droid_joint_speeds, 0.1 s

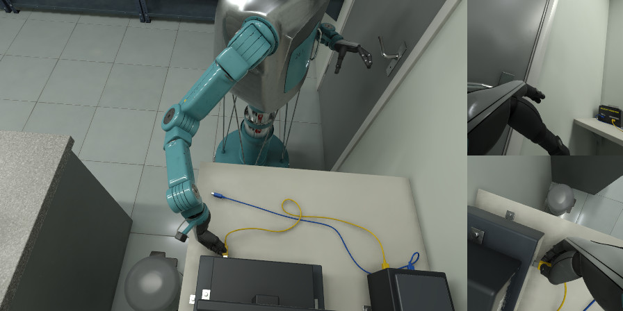R joints -26 39 63 93 66 -84 132, 271 -666 58, 92 6 -40, -39 -12 -91, 6, tips 17 56 117, 20 77 127, 4 77 125. L joints -42 -7 23 129 112 -50 -48, 278 193 79, 52 -80 -30, -80 -32 -51, 96, tips 15 12 123, 21 -106 124, 4 -106 125. Torso joints 379. Base. Camera 378 -822 936, -26 42 -87, 82 57 3

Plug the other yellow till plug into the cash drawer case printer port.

[-0.02, 0.16, 0.03, -0.30, 0.26, -0.10, -0.54, 1.00, 0.000, 0.000, 0.000, 0.000, 0.000, 0.000, 0.000, 0.000, 0.000, 0.00, 0.00, 0.01, 0.00, 0.01, 0.00, 0.00, 0.00, 0.000, 0.000, 0.000, 0.000, 0.000, 0.000, 0.000, 0.000, 0.000, 0.000, 0.000, 0.000, 0.00]
